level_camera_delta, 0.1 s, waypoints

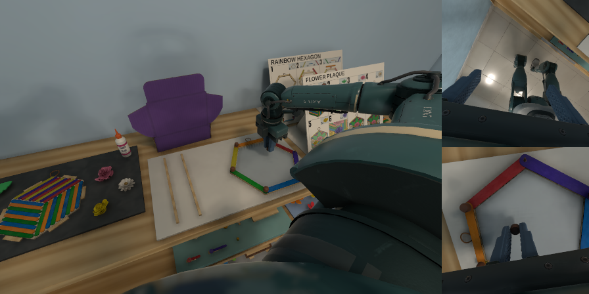R 177 458 509, 12 99 6, 46 0 -89, 16. L -327 192 -44, 0 100 0, 75 0 66, 110. Base. Head -41 42. Camera 524, 0 67 74, 100 0 0

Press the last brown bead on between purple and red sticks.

R597504514500506500484 B500500500 E502500
